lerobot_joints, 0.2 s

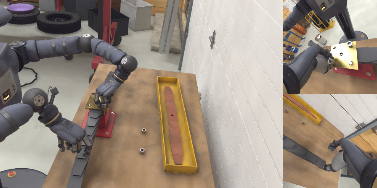R joints 96 70 -73 121 -105 85 -129, 493 -287 200, 0 0 -100, 100 0 0, 61, tips 15 9 125, 24 85 126, 6 85 126, -10 40 66, -22 39 60. L joints 99 21 -93 66 134 -99 -98, 521 78 144, 1 0 -100, 84 54 1, 9, tips 9 -36 123, 25 -60 125, 6 -60 124, -10 -43 56, -22 -42 51. Torso joints 595. Base. Camera 731 -982 892, -4 85 -53, 99 10 8
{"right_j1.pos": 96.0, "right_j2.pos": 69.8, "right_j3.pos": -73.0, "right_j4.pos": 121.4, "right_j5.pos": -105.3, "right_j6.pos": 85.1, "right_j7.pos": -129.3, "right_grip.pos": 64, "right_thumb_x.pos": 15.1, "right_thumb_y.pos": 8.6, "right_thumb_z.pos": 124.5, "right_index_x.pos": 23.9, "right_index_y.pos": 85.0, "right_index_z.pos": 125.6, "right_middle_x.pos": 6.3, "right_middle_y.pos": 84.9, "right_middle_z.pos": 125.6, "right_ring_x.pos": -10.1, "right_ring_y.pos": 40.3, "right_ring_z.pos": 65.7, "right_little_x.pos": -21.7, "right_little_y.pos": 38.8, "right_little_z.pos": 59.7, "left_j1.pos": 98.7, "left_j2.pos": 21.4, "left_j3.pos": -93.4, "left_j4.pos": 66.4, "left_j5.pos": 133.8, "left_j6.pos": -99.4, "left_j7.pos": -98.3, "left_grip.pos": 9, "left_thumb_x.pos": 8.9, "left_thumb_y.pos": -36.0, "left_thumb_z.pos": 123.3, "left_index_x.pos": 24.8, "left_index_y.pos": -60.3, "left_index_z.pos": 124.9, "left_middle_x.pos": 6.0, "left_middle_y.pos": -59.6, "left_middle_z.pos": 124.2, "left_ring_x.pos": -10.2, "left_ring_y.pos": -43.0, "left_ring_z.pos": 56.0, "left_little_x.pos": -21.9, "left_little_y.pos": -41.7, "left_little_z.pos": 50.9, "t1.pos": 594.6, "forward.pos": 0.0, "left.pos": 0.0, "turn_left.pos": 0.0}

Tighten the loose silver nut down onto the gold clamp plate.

{"right_j1.pos": 96.1, "right_j2.pos": 69.5, "right_j3.pos": -73.0, "right_j4.pos": 121.4, "right_j5.pos": -105.3, "right_j6.pos": 85.3, "right_j7.pos": -129.1, "right_grip.pos": 64, "right_thumb_x.pos": 15.2, "right_thumb_y.pos": 8.8, "right_thumb_z.pos": 124.5, "right_index_x.pos": 23.7, "right_index_y.pos": 84.5, "right_index_z.pos": 125.6, "right_middle_x.pos": 6.3, "right_middle_y.pos": 84.7, "right_middle_z.pos": 125.6, "right_ring_x.pos": -10.2, "right_ring_y.pos": 40.3, "right_ring_z.pos": 65.7, "right_little_x.pos": -21.0, "right_little_y.pos": 38.9, "right_little_z.pos": 59.1, "left_j1.pos": 99.1, "left_j2.pos": 19.8, "left_j3.pos": -94.4, "left_j4.pos": 64.7, "left_j5.pos": 134.1, "left_j6.pos": -102.3, "left_j7.pos": -103.4, "left_grip.pos": 0, "left_thumb_x.pos": 10.8, "left_thumb_y.pos": -60.5, "left_thumb_z.pos": 113.0, "left_index_x.pos": 22.3, "left_index_y.pos": -48.7, "left_index_z.pos": 120.7, "left_middle_x.pos": 5.6, "left_middle_y.pos": -47.5, "left_middle_z.pos": 118.1, "left_ring_x.pos": -10.6, "left_ring_y.pos": -42.5, "left_ring_z.pos": 55.7, "left_little_x.pos": -21.5, "left_little_y.pos": -41.7, "left_little_z.pos": 50.9, "t1.pos": 594.7, "forward.pos": 0.0, "left.pos": 0.0, "turn_left.pos": 0.0}
